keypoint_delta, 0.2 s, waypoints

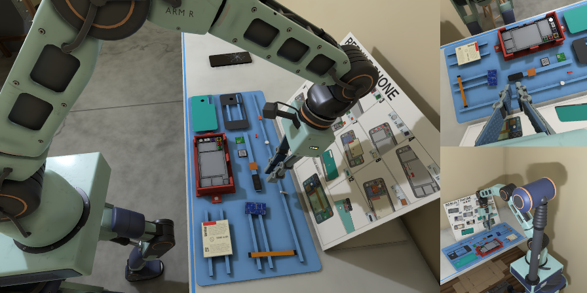R 110 514 337, -30 96 -2, -9 0 100, 13. Camera 578, -2 78 63, 100 3 0

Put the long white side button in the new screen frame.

R540511483489496498490496498
